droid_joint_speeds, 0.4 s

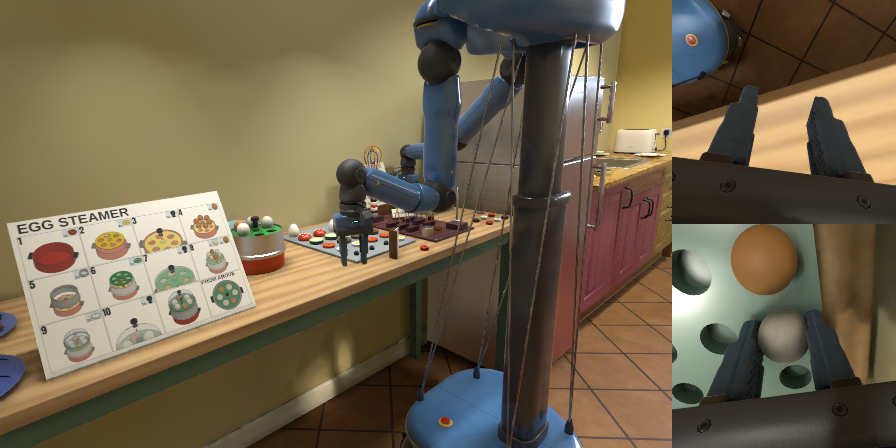R joints 12 43 41 0 -84 79, 655 -338 40, 0 0 -100, 100 -1 0, 37. L joints 82 -7 121 0 -114 -112, 121 514 82, 0 1 -100, 50 86 1, 41. Torso joints 787. Base. Camera -644 1208 446, 74 -62 -25, -65 -76 -5

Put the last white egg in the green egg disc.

[0.00, -0.04, 0.20, 0.00, -0.16, -0.01, 0.65, 0.00, 0.00, 0.00, 0.00, 0.00, 0.00, 0.56, 0.000, 0.000, 0.000, 0.000]
